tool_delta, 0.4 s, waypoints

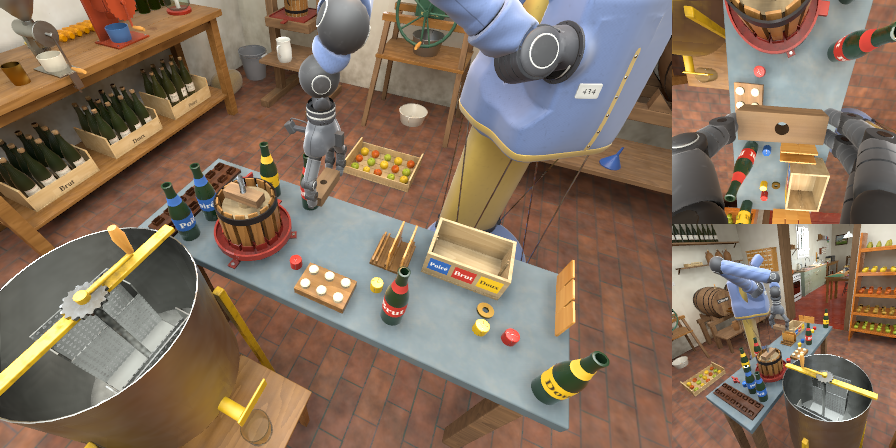R -25 540 613, 1 100 0, 40 0 92, 105, tips 0 -66 177, 15 61 178, -15 60 178. Base. Camera 824, 1 75 66, 100 -1 0

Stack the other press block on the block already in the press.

R645473483500501500485t500516500i500486500m500486500 B500500500
